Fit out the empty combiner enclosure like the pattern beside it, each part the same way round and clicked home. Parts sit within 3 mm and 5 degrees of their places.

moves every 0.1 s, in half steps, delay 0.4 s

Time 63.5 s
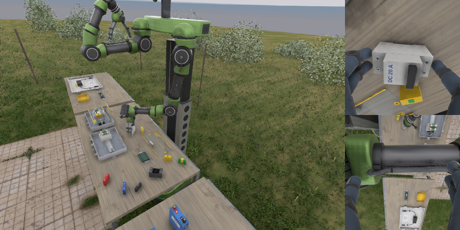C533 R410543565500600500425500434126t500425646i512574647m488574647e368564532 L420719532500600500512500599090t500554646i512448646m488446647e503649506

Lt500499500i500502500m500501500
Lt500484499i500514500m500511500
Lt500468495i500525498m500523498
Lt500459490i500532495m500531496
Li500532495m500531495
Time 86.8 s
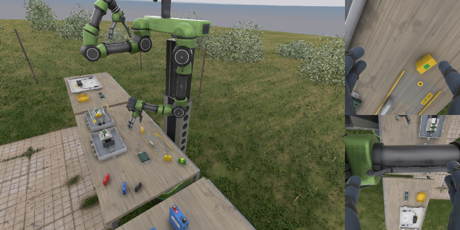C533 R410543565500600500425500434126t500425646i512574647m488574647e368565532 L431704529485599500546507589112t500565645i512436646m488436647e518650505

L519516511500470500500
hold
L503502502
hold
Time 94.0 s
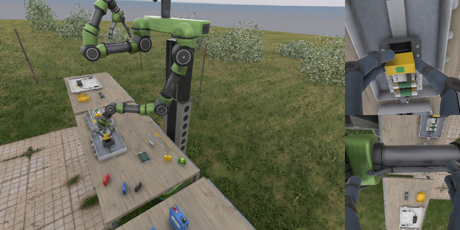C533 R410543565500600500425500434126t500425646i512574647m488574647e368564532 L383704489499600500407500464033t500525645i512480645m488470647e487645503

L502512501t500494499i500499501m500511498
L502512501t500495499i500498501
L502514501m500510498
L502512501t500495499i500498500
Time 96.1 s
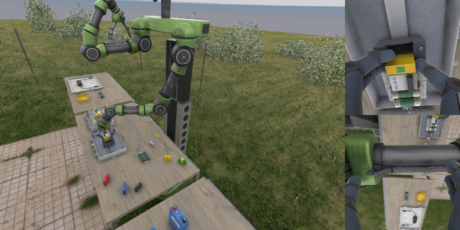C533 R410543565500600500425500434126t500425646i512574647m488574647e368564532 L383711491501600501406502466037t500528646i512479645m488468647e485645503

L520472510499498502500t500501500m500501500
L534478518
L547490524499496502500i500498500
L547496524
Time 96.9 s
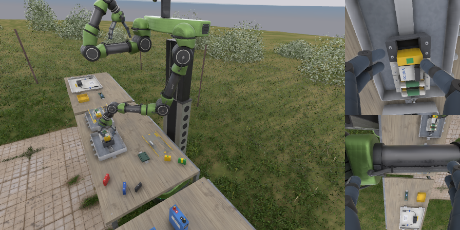C533 R410543565500600500425500434126t500425646i512574647m488574647e368564532 L387705493501600500406501465054t500536646i512466647m488465647e490647504

hold
L503504500
L503508500
L504512501
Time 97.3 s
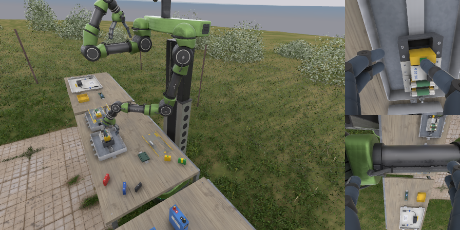C533 R410543565500600500425500434126t500425646i512574647m488574647e368565532 L391705495500600500407500464054t500536646i512465647m488465647e494648504

L504512501501500498500
L504512501
L507514500501500496500
L510518500502500494500
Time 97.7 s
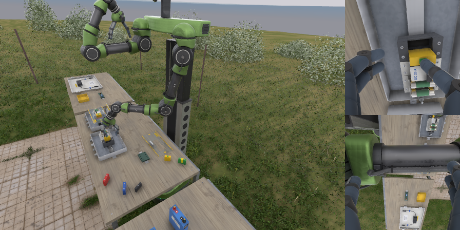C533 R410543565500600500425500434126t500425646i512574647m488574647e368564532 L391706495500600500407500464054t500536646i512465647m488465647e494648504

L512522501501500491500
L513528499
L514532501503500490500
L517536500504500488500t500499501
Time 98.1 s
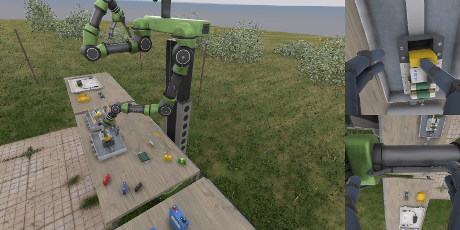C533 R410543565500600500425500434126t500425646i512574647m488574647e368565532 L391707495500600500407500464054t500536645i512465647m488465647e494648504

L517538500505500486500
L519542501
L519546501505498484500t500499502
L522552501506498482500t500500503
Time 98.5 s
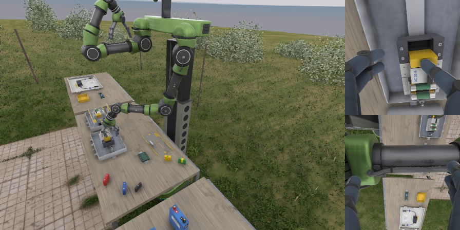C533 R410543565500600500425500434126t500425646i512574647m488574647e368565532 L391707495500600500407500464054t500536644i512465647m488465647e493647504

L500500500500500500500
hold
Lt500500503
R503498500
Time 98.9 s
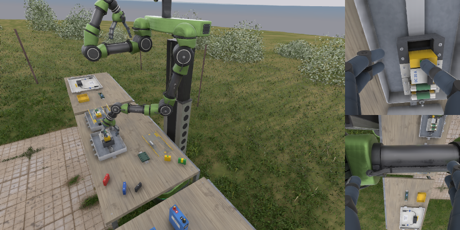C533 R410543565500600500425500434126t500425646i512574647m488574647e368565532 L390707495500600500407500464054t500536644i512465647m488465647e493647504

Lt500503501
Lt500505501
hold
L508504499501498498500t500506500i500498500m500499500
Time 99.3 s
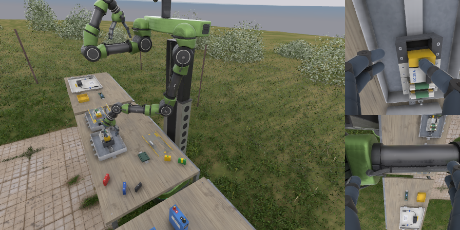C533 R410543565500600500425500434126t500425646i512574647m488574647e368565532 L390707495498600499407498464051t500533646i512465647m488465647e494648504

L533494489500488497500t500516499i500490500m500491499
L565482478498474499500t500527498i500482500m500482500
L605478465497456498500t500532497i500476500m500476500
L635482457497442498500t500519499i500479500m500479500
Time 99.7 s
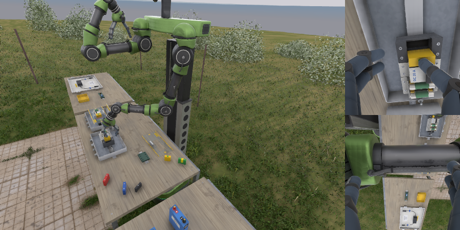C533 R410543565500600500425500434126t500425646i512574647m488574647e368565532 L390706495499600500407499464052t500534647i512465647m488465647e494648504

L654490452496432495500t500507499
L660494451496428495500t500499500
L659496448498424493500
L658498447498422493500
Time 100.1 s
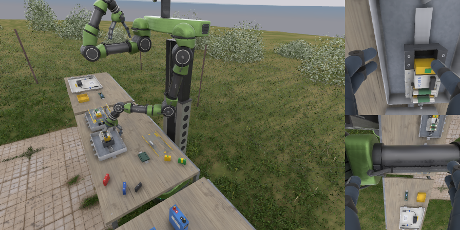C533 R409543565500600500425500434126t500425646i512574647m488574647e368565532 L398705492500600499412499453092t500559646i512449647m488449647e501649505

L657500448499418492500
L657502448499414492500
L653502450499410492500
L649502452499408492500
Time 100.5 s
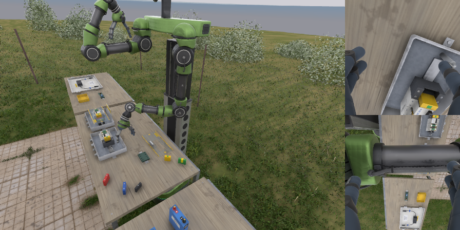C533 R410543565500600500425500434126t500425646i512574647m488574647e368565532 L424703484502600498437500422112t500565645i512436647m488437647e520650505

L642502455500408493500
L635504457500408493500
L627504459502408494500
L620506461502408494500
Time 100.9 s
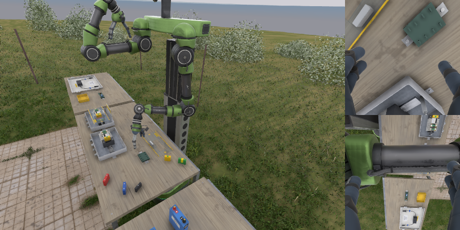C533 R410543565500600500425500434126t500425646i512574647m488574647e368565532 L450703475507600500481502402111t500565645i512436647m488437647e534649508

L613506464501408496500
L609508466501408496500
L602510468502412497500
L593512471502420497500
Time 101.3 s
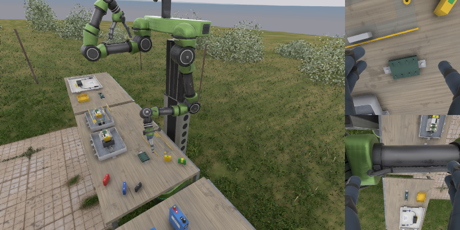C533 R410543565500600500425500434126t500425646i512574647m488574647e368565532 L472704467508600505533502406111t500565645i512436647m488437647e541647516

L575518478502434497500
L556520484502450497500
L534518490501468498500
hold
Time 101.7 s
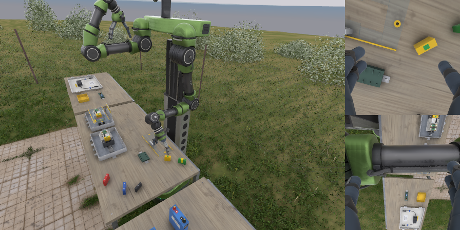C533 R410543565500600500425500434126t500425646i512574647m488574647e368565532 L490705461505599510576503435111t500565645i512436647m488436647e538646525

hold
hold
hold
L502522501t500490501i500507500m500507500
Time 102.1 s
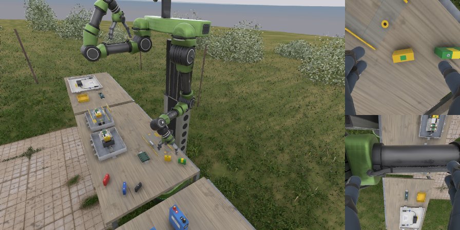C533 R410543565500600500425500434126t500425646i512574647m488574647e368565532 L501708458502599513594503465111t500565645i512436647m488436647e532646528

L500544500t500487501i500511500m500511500
L499556502t500487501i500511500m500511500
L499554502499502502500t500489500i500511500m500511500
L502542501t500490500i500511500m500511500
